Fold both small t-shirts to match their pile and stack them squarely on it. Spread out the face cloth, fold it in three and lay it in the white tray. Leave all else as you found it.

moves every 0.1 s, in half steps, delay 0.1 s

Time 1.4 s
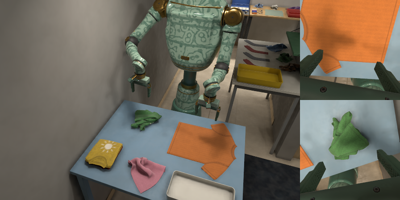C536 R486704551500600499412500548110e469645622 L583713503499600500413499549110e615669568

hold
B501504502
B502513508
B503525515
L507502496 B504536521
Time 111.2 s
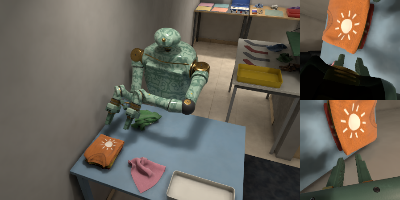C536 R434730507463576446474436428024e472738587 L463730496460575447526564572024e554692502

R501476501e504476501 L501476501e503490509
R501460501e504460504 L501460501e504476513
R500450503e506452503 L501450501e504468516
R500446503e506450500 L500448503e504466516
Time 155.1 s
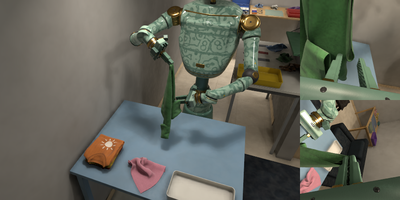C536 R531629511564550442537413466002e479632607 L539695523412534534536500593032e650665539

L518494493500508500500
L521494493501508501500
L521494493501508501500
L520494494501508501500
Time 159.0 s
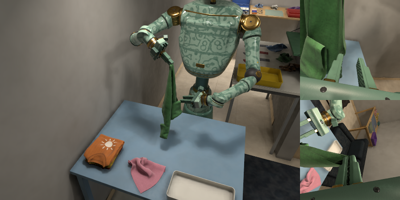C536 R531629511564550442537413466002e479632607 L548692521418531548550500586029e652662536

L493502507
L493502507
L491502506
L491502506
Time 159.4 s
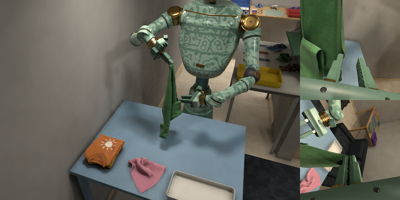C536 R532629511564550442537413466002e479632607 L545693523418531548550500586029e650663536

L491502506
L494504506
L494504506
L493502507
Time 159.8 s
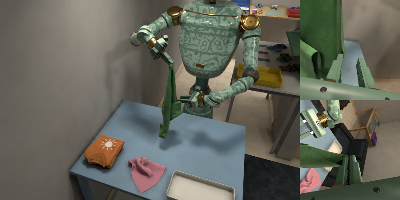C536 R532629511564550442537413466002e479632607 L544694524418531548550500586029e649663537

L491502508
L493502507
L494502506
L497500506
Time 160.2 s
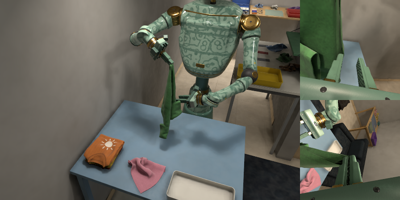C536 R531629511564550442537413466002e479632607 L542694525418531548550500586029e648664538

L499500504
hold
hold
hold
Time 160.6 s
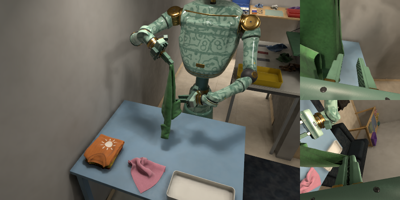C536 R532629511564550442537413466002e479632607 L542694526418531548550500586029e647664538

hold
hold
hold
hold
L496500499500500500491
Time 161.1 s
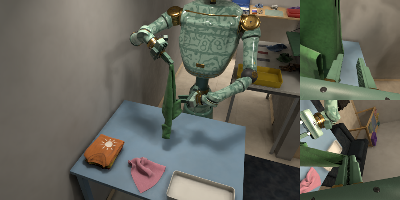C536 R532629511564550442537413466002e479632607 L542694526418531548550500586029e647664538

L493500496500500500483
L492500494
L492500494500500500488
L492500494
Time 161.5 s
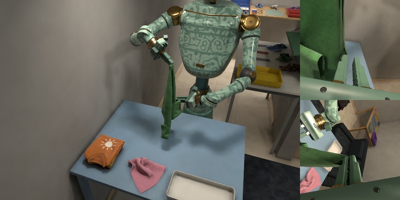C536 R532629511564550441537413466002e479632607 L540695524418531548551500586000e646664537

L494500494
L497500497
hold
hold
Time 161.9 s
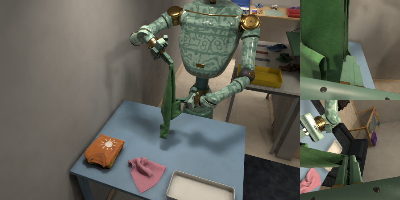C536 R532629511564550442537413466002e479632607 L539695523418531548550500586000e643663537

hold
L504500501500498500510
L508502503501494501512
L514506503500488503500
L518508504500486503509e541514513
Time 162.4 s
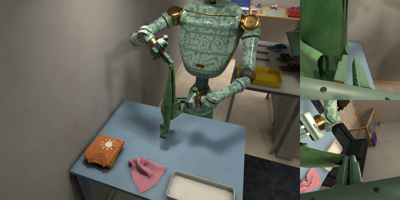C536 R531629511564550442537413466002e479632607 L540695524416531545548499588012e645664538

L521510507501486504500e542514514
L521512510501486504509
L518512510501488504500
L514510511501492504508
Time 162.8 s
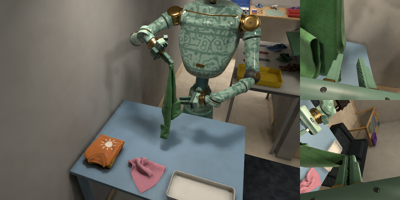C536 R532629511564550442537413466002e479632607 L544698525411528536538500593030e654667541

L510512513503496506500
L504514513503498506509
L500514517503500506500
L497514520503500506506
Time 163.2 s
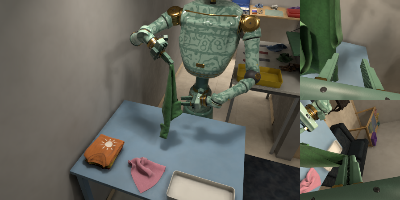C536 R532629511564550442537413466002e479632607 L546701528409524534535500594047e657671546

L494514520504500507500
L494512520503500506503
L493512516501500504500
L490508513501500504500
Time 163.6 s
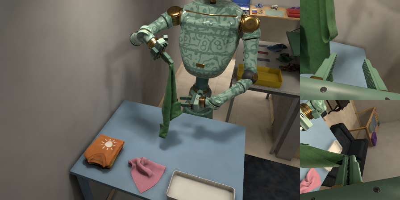C536 R532629511564550442537413466002e479632607 L545704532408519534535499594056e655673550

L490506510
L489504508
L486502508
L484502507
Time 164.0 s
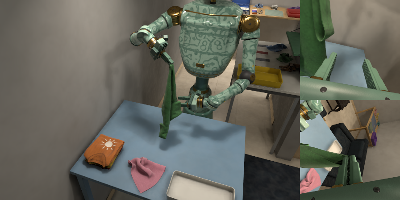C536 R532629511564550441537413466002e479632607 L542705534408517534535499594056e652675552

L484502507
L484500507
L489500503
L493500501
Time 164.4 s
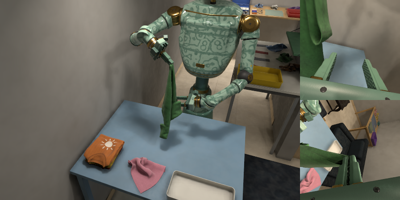C536 R531629511564550441537413466002e479632607 L539706535408517534535499594056e649675553

R503498503 L497500500
R503500506 L499500499
R504500510 L499498496
R506500511 L499498496
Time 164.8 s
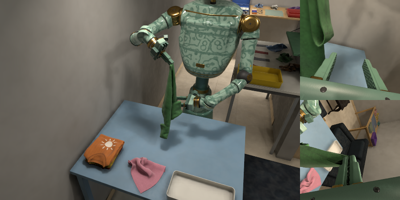C536 R532629512564550441537413466002e479632607 L538706535408517534535499594056e648675552

R506502514 L499500496
R507502518 L499500496
R508502520 L497500494
R510502521 L497498494
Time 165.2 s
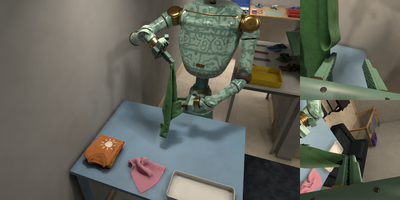C536 R533630515564550441537413466002e478633610 L537706534408518535535499594056e647674552

R508502523500498500500 L499498493
R510502524 L499500493
R510502524 L497500494
R510504524 L499498496
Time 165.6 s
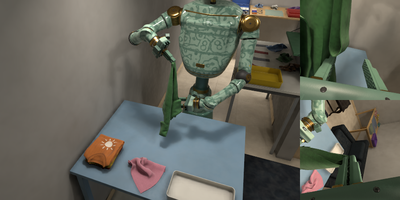C536 R535630521564550442537413466002e476634614 L537706532408517534535499594056e645674551

R510504524 L499498496
R510502521 L499500496
R508502520 L499500496
R507502518 L499498496
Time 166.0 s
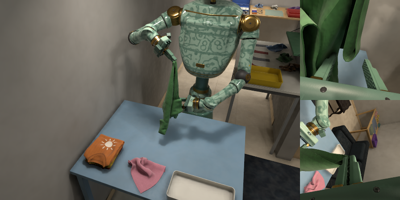C536 R537631526564550442537413466002e475634618 L536706531408517534535499594056e644673551

R507502516 L499498496
R506500514 L499500496
R504500510
R503500506
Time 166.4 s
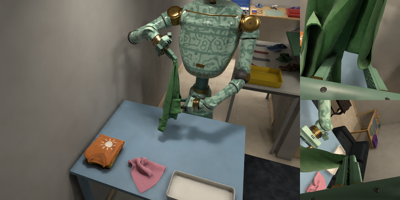C536 R538632528564550442537413466002e474635620 L536706530408517534535499594056e644673550

hold
hold
hold
hold
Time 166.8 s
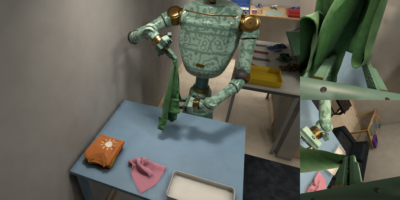C536 R538632529564550442537413466002e474635620 L536706530408518534535499594056e644673550

hold
hold
hold
hold
